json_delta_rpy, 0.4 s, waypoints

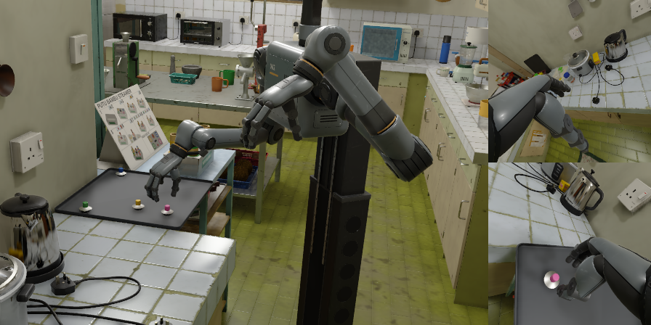R 439 -174 71, 1 0 -100, 97 26 1, 50, tips 17 13 123, 27 80 125, 6 81 125, -13 40 67. L 382 472 457, 0 0 -100, -100 0 0, 96, tips 17 13 122, 29 -106 123, 6 -107 125, -18 -107 121. Base. Camera 879 1476 791, -38 -87 -33, -92 38 5

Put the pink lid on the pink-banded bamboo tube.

{"right": {"position": {"x": -8.7, "y": 10.4, "z": -9.8}, "rotation": {"roll": 0.3, "pitch": 0.0, "yaw": 0.1}, "grip": 0.53, "thumb": {"thumb_x": 0.1, "thumb_y": 0.1, "thumb_z": 0.0}, "index": {"index_x": 0.3, "index_y": 0.1, "index_z": 0.0}, "middle": {"middle_x": 0.0, "middle_y": 0.1, "middle_z": 0.0}, "ring": {"ring_x": -0.1, "ring_y": 0.1, "ring_z": -0.5}}, "left": {"position": {"x": 0.0, "y": -0.6, "z": 0.2}}}
